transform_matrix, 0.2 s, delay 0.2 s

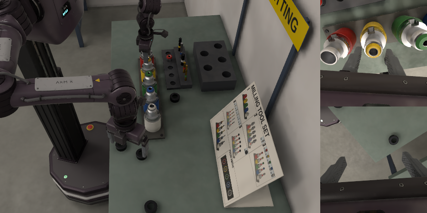R 454 -359 310, -1 0 -100, 98 -20 -1, 110. L 341 225 168, 0 0 -100, 7 -100 0, 47. Base. Camera 696 -850 1174, -17 61 -78, 97 25 -1
right matrix: 0.201 0.979 -0.010 0.454 0.980 -0.201 -0.001 -0.359 -0.003 -0.009 -1.000 0.310; gripper: 0.110
left matrix: 0.998 0.069 0.002 0.341 0.069 -0.998 -0.001 0.225 0.002 0.001 -1.000 0.168; gripper: 0.047
base: 0.000 0.000 0.000

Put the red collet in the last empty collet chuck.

right matrix: 0.201 0.979 -0.009 0.453 0.980 -0.201 0.000 -0.359 -0.002 -0.009 -1.000 0.311
left matrix: 1.000 0.029 0.003 0.364 0.029 -1.000 0.001 0.280 0.003 -0.001 -1.000 0.180
